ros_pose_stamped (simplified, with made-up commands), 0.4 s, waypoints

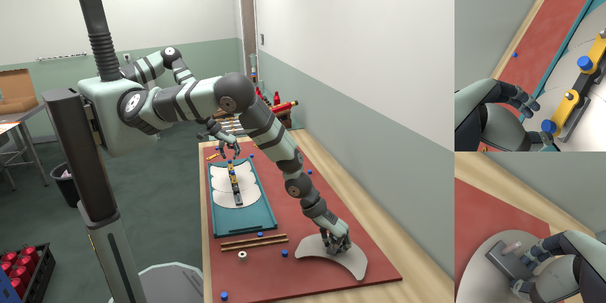R 353 -652 834, 0 1 -100, 36 -93 -1, 19, tips 13 23 104, 20 55 105, 6 55 105, -8 36 46. L 414 -101 893, -1 1 -100, -71 70 1, 29, tips 12 -18 105, 20 -59 105, 5 -60 105, -8 -34 55. Base. Camera -192 -1013 1434, 50 76 -43, 80 -58 -10
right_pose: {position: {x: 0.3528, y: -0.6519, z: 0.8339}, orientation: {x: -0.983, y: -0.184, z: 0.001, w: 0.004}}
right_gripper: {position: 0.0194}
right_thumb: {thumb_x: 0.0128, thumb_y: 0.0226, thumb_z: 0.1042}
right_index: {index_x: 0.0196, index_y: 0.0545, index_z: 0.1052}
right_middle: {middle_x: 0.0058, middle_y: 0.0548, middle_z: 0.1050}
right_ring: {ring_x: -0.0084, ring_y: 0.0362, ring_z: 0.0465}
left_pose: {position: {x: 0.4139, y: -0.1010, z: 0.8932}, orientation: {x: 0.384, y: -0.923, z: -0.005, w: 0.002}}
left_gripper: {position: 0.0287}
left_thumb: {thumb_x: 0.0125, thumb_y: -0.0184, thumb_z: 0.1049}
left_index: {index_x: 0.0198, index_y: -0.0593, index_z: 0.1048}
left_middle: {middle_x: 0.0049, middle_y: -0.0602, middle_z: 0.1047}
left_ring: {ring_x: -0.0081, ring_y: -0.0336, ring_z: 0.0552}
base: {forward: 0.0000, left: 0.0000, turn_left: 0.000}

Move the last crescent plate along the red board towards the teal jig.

right_pose: {position: {x: 0.3888, y: -0.5855, z: 0.8637}, orientation: {x: -1.000, y: -0.015, z: 0.005, w: -0.002}}
right_gripper: {position: 0.0040}
right_thumb: {thumb_x: 0.0156, thumb_y: 0.0477, thumb_z: 0.0947}
right_index: {index_x: 0.0180, index_y: 0.0426, index_z: 0.1011}
right_middle: {middle_x: 0.0051, middle_y: 0.0434, middle_z: 0.0998}
right_ring: {ring_x: -0.0083, ring_y: 0.0358, ring_z: 0.0470}
left_pose: {position: {x: 0.4133, y: -0.0979, z: 0.8937}, orientation: {x: 0.384, y: -0.923, z: -0.002, w: 0.001}}
left_thumb: {thumb_x: 0.0126, thumb_y: -0.0184, thumb_z: 0.1050}
left_middle: {middle_x: 0.0049, middle_y: -0.0602, middle_z: 0.1048}
left_ring: {ring_x: -0.0081, ring_y: -0.0337, ring_z: 0.0546}
